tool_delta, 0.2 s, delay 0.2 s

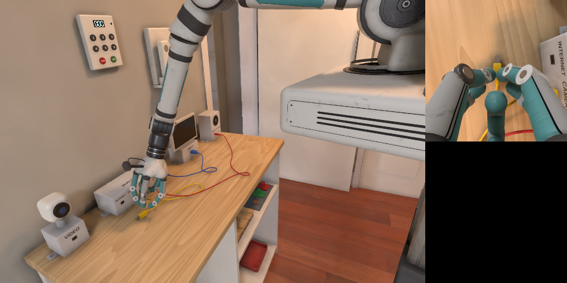R -258 462 631, -32 89 -33, -3 34 94, 22, tips 0 -14 147, 13 -4 146, 13 18 147, 13 -17 94, -21 -7 147. Base. Camera 512, -3 39 92, 100 9 0

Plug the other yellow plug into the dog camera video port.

R506488530505508497501t500499500i500500500m500500500r500500500l500500500 B500500500
